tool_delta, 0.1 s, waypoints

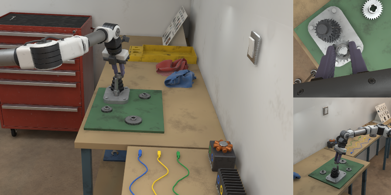R -105 543 1444, 14 93 33, 92 0 -39, 25. Camera 699, 2 42 91, 100 -4 0

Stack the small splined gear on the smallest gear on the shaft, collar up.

R502488504500499500475
